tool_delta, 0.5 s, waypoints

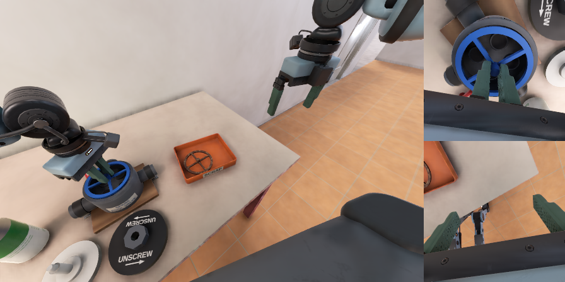R 217 214 340, 0 100 0, 95 0 31, 110. L -294 347 203, 0 100 0, -15 0 -99, 13. Base. Camera 463, 0 72 70, 100 0 0

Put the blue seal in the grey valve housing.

R500500500 L500500512500500500487
